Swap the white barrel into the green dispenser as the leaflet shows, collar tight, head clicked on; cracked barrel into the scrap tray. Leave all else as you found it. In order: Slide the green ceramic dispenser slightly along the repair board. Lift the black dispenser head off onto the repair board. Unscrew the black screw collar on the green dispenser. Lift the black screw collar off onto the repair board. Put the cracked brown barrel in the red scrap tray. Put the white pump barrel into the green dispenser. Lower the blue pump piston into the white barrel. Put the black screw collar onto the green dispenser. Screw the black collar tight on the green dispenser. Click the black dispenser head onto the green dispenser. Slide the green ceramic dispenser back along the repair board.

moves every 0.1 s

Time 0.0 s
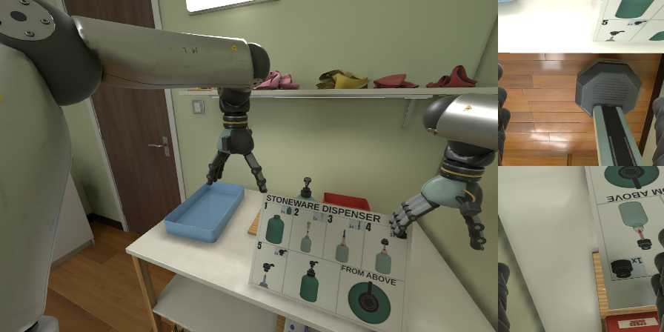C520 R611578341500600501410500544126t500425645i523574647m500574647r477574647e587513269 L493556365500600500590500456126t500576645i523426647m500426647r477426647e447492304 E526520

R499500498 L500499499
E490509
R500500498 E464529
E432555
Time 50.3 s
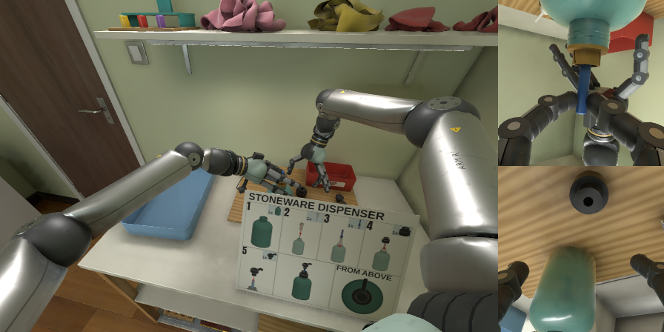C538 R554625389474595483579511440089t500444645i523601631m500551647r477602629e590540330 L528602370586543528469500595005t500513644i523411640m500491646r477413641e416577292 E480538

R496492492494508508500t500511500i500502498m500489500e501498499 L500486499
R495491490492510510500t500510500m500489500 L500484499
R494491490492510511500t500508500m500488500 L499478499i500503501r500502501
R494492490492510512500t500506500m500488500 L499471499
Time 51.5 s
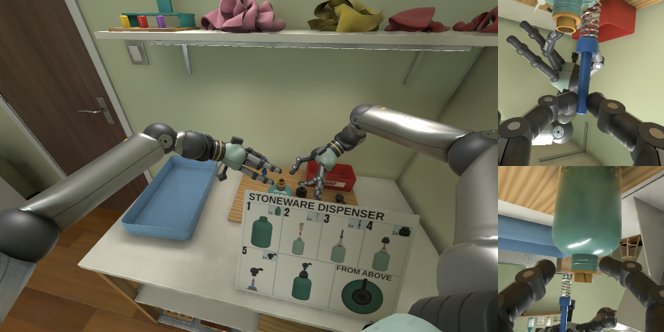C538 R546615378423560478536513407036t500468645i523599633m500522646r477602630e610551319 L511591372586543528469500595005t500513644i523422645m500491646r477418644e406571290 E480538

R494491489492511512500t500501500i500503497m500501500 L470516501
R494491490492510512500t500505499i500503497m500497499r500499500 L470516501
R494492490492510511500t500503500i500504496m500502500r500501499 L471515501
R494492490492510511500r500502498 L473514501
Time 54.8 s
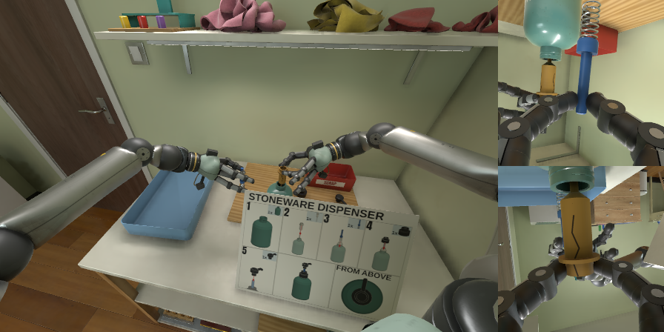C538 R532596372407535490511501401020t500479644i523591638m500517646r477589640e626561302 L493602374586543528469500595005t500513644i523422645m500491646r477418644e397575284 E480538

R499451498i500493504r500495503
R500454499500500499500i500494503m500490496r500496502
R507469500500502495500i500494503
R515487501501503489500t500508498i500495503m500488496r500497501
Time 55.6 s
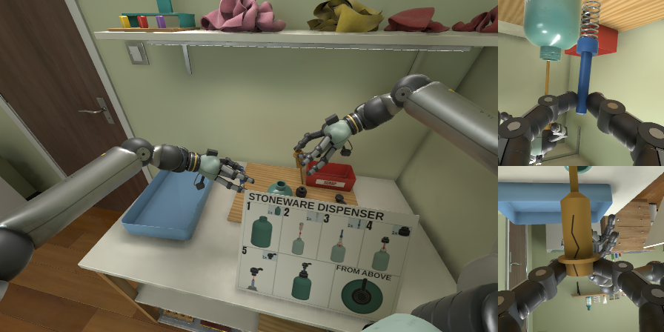C538 R543583373419558499502501400020t500479645i523578645m500517646r477580644e625554302 L493602374586543528469500595005t500513644i523422645m500491646r477418644e397575284 E480538

R520519507502506482500t500511496m500485494
R518519509503506482500t500513496m500482493
R516519512503505482500t500514495i500499500m500480492
R515518515502505483500t500515494m500477490e489489513
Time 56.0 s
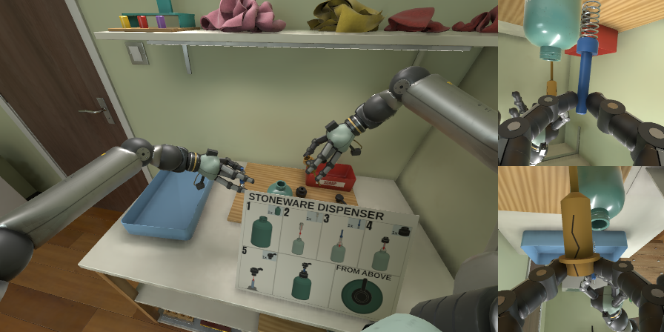C538 R552593378437577507495505400019t500480645i523578645m500517646r477578645e623553305 L493602374586543528469500595005t500513644i523422645m500491646r477418644e397575284 E480538

R514518518502506482500t500516494m500476489e487484514
R512517520503506482500e485484515
R511518520503506483500e483484516
R511517519502506483500e482484516
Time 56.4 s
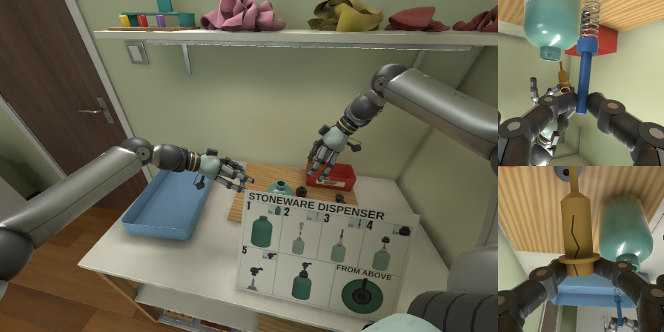C538 R559601387459590514488510401018t500480644i523577645m500516646r477578645e618546310 L493601374586543528469500595005t500513644i523422645m500491646r477418644e397575284 E480538

R513518520502506482500e478482518
R513519522503506482500e475481519
R514519527503506482500e470483521
R516518532503506483500e464490526
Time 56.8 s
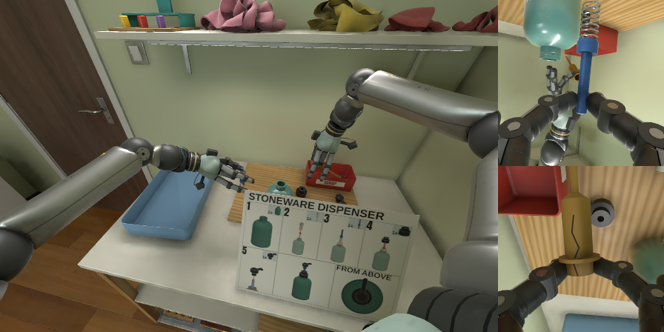C538 R565609396483597519484516403018t500480644i523577645m500516646r477578645e608538318 L493602374586543528469500595005t500513644i523422645m500491646r477418644e397575284 E480538

R517517538502505484500e458495527
R518516541502504485500
R515513536502504488500
R510509526502503492500
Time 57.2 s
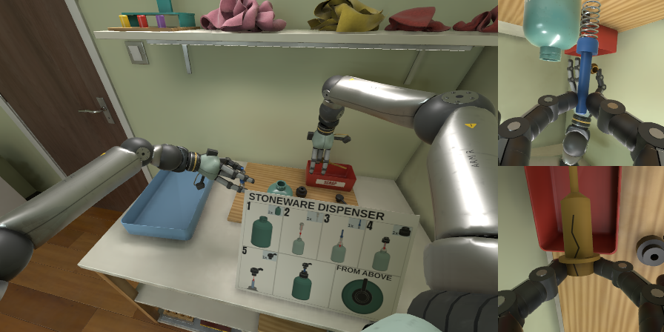C538 R574617415508597521481523405018t500480644i523577645m500516646r477578645e590537329 L493602374586543528469500595005t500513644i523422645m500491646r477418644e397575284 E480538

R505504512
R501500502t500513495m500480492r500499500
Rt500512495m500483493
Rt500507498i500499500m500490497r500499500
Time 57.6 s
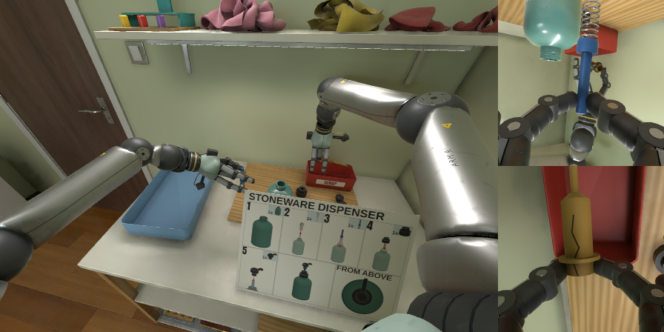C538 R576619418511597522481524405019t500480644i523577645m500516646r477577645e585538331 L493601374586543528469500595005t500513644i523422645m500491646r477418644e397575284 E480538

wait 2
Ri500501500r500501500
R499499498
hold
R499499498
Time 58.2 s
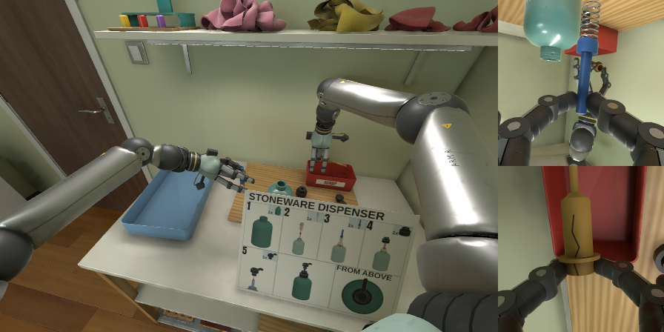C538 R576619419511597522481524405020t500480645i523578645m500517646r477578645e585539331 L493602374586543528469500595005t500513644i523422645m500491646r477418644e397575284 E480538

hold
hold
R500506499497501502500
R501514499493501504500
R501524499491501505500
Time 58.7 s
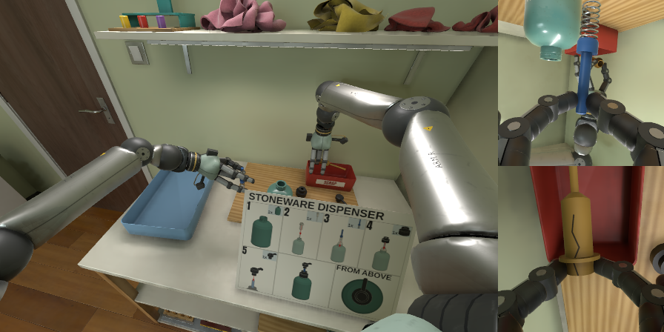C538 R576623419508598516479517404020t500480645i523578645m500517646r477578645e581541334 L493601374586543528469500595005t500513644i523422645m500491646r477418644e397575284 E480538

R500529500492500504500
R500529499496500502500
R499524497
R501517496
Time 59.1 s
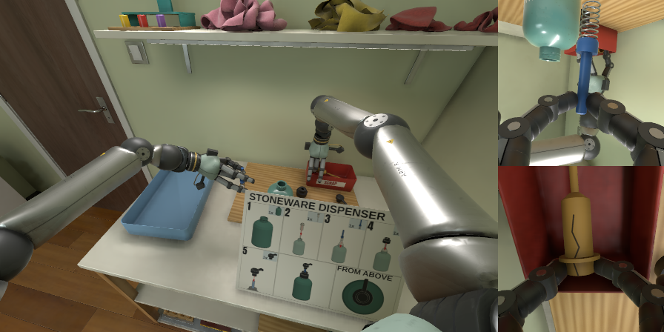C538 R576635419505599510478511403020t500480645i523578645m500517646r477578645e572551337 L493602374586543528469500595005t500513644i523422645m500491646r477418644e398575284 E480538

R501512496
R499506497
hold
hold
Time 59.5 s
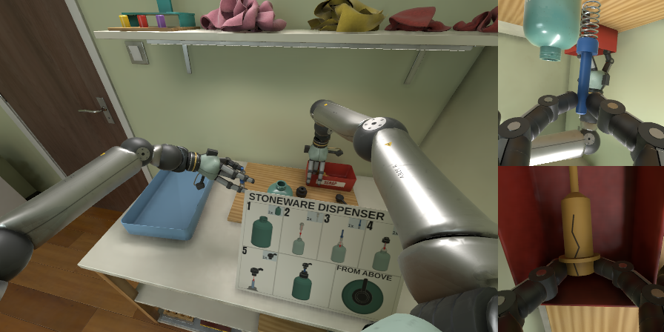C538 R576638419505599510478511403020t500480645i523578645m500517646r477578645e572553337 L493602374586543528469500595005t500513644i523422645m500491646r477418644e397575284 E480538

hold
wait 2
R499498496
hold
R500498496
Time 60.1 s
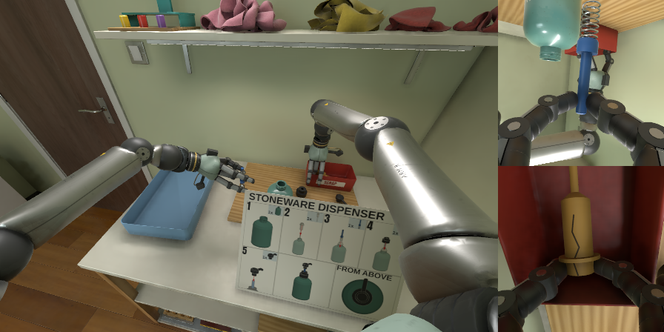C538 R576638419505599510478511403020t500480645i523578645m500517646r477578645e572553337 L493602374586543528469500595005t500513644i523422645m500491646r477418644e397575284 E480538

hold
hold
hold
R499498497500498500500t500504499m500495499
R500498497500497500500t500501500m500499500
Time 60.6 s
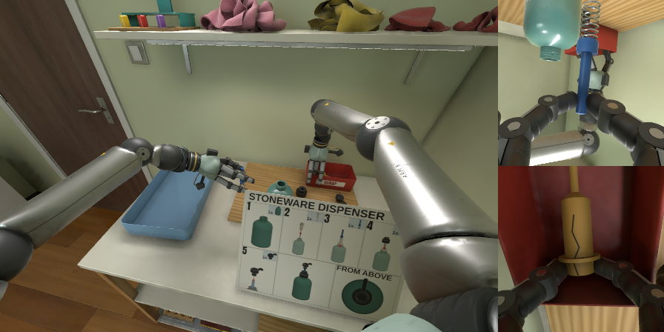C538 R576638419505599510478511403020t500480645i523578645m500517646r477578645e573552337 L493602374586543528469500595005t500513644i523422645m500491646r477418644e397575284 E480538

Rt500499500m500501500
hold
R499499497t500499500m500501500
R499497497t500498500
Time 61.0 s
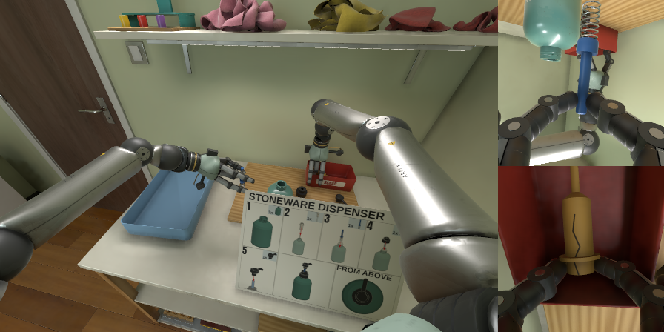C538 R576638419504599510481511402023t500478645i523578645m500519647r477578645e573552337 L493602374586543528469500595005t500513644i523422645m500491646r477418644e397575284 E480538

R499486497t500494500i500502499m500505500r500502499
R499473496t500493500i500513493m500507500r500513493
R499464489499500499500t500495500i500517491r500517490
R499461479498500498500t500498500i500516490r500517489 L499499498
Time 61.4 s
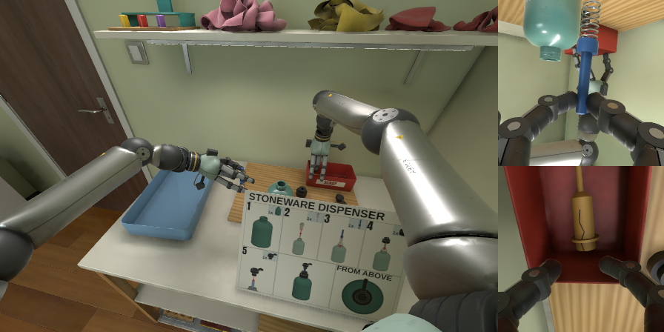C538 R576628417505599510481511402034t500473645i523588640m500525647r477588640e575546336 L493602374586543528469500595005t500513644i523422645m500491646r477418644e397575284 E480538

R497474465496501496500i500512491r500513491
R496488454495501494500i500505496r500509493e531480485
R496497451495500494500e525481486
R496500449494501494500r500502498e519484487
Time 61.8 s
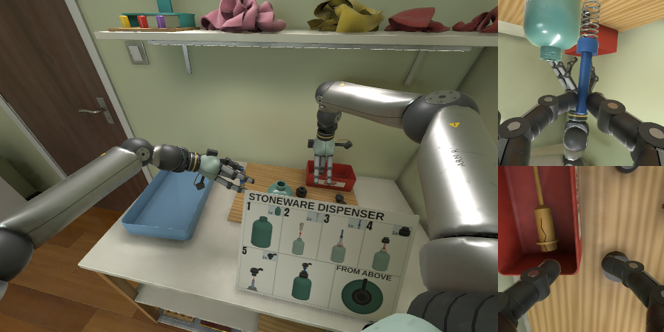C538 R575622400512599504481507402036t500472645i523597634m500526647r477600631e589536329 L493602374586543528469500595005t500513644i523422645m500491646r477418644e397575284 E480538

R495505449494501494500i500504497r500503497e515491490
R494509450495501495500i500504496e514497492
R494517455496501497500i500504496e513504494
R494524459497500498500i500503497e513509495
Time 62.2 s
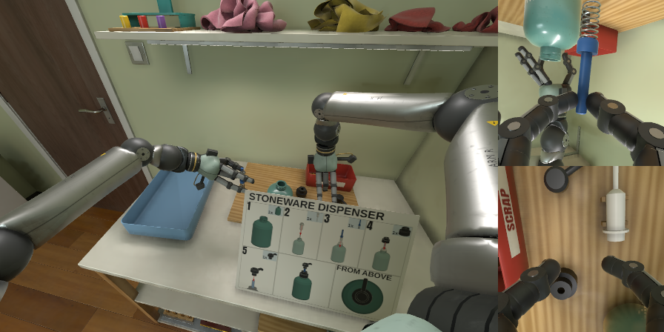C538 R573626380520598497480502402036t500472645i523601631m500526647r477600632e598534324 L493602374586543528469500595005t500513644i523422645m500491646r477418644e398575284 E480538

R494523468
R495519477
R497510488
hold
